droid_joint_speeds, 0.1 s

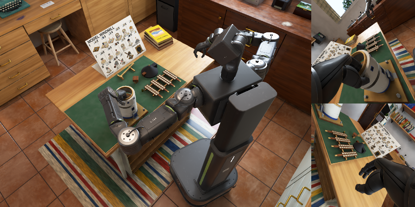R joints 78 63 -85 110 85 -50 -3, 499 -200 164, 0 0 -100, 65 76 0, 23, tips 12 21 105, 20 57 106, 5 58 106, -8 34 55, -18 33 49. L joints 97 109 -101 113 115 -60 -48, 348 424 195, 1 -2 -100, -70 71 -2, 3, tips 13 -29 105, 18 -47 105, 4 -44 105, -11 -44 103, -23 -61 92. Torso joints 683. Base. Camera -466 580 1226, 55 -24 -80, -45 -89 -3

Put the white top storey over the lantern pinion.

[0.00, 0.00, 0.00, 0.00, 0.00, 0.00, 0.00, 0.71, 0.000, 0.000, 0.000, 0.000, 0.000, 0.000, 0.000, 0.000, 0.000, 0.000, 0.000, 0.000, 0.000, 0.000, 0.000, -0.04, -0.02, -0.10, -0.02, 0.00, 0.12, -0.07, 1.00, 0.000, 0.000, 0.000, 0.000, 0.000, 0.000, 0.000, 0.000, 0.000, 0.000, 0.000, 0.000, 0.000, 0.000, 0.000, 0.000, 0.000, 0.000, 0.00]
